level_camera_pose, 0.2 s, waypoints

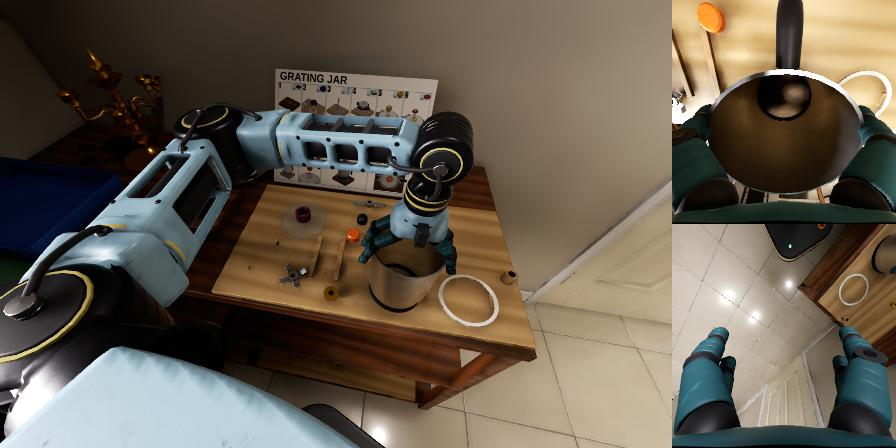R 420 147 22, 0 100 0, -48 0 88, 112, tips 19 -66 131, 19 66 131, -19 66 131, -19 -66 131. L 124 400 272, -1 100 -1, 99 0 -15, 112, tips 19 75 124, 19 -73 125, -19 -75 124, -19 76 123. Base. Head 33 49. Camera 526, 0 75 66, 100 0 0
R605537255500600500452500588112t500500500i500500500m500500500r500500500 L531600318499600499599500485112t500500500i500500500m500500500r500500500 B500500500 E500500

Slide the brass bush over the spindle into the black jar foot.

L532601318500600500599500485112t499479508i500536509m500536509r500461510
